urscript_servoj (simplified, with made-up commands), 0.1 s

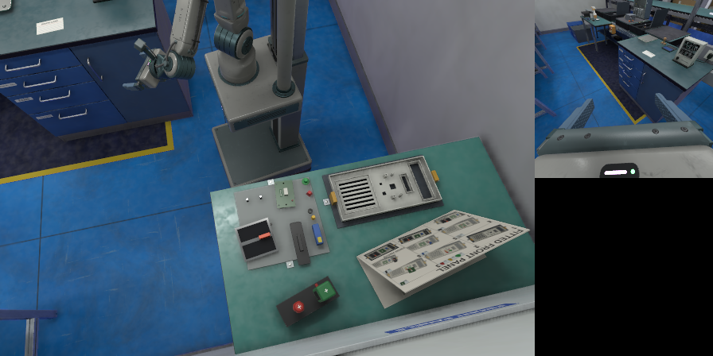R joints -37 -4 9 137 -67 70 -59, 403 76 329, 63 -60 -49, -64 -76 10, 110. Torso joints 543. Base. Camera 227 899 1176, -10 -36 -93, -94 34 -3
servoj([-0.6449, -0.0785, 0.1503, 2.3905, -1.1767, 1.2143, -1.0240])
rq_move(0)
set_torso([0.543])
set_base([0.000, 0.000, 0.0000])

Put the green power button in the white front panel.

servoj([-0.6466, -0.0772, 0.1526, 2.3888, -1.1747, 1.2176, -1.0232])
set_base([0.001, 0.000, 0.0756])
